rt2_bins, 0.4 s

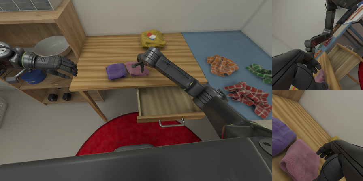R 594 -81 870, 15 2 -99, 98 12 15, 70, tips 12 -2 104, 18 80 105, 3 80 105, -10 81 102, -23 82 89. L 451 246 982, 8 -43 -90, 5 90 -43, 31, tips 13 -18 104, 18 -61 105, 3 -61 105, -11 -61 102, -23 -63 91. Base. Head -6 57. Camera 123 -6 1332, 54 -5 -84, -10 -100 0

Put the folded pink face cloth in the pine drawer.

0 156 139 118 127 148 124 34 128 128 128 128 128 128 128 128 128 128 128 128 128 128 128 128 128 128 128 128 128 159 128 128 128 128 128 128 128 128 128 128 128 128 128 128 128 128 128 128 128 128
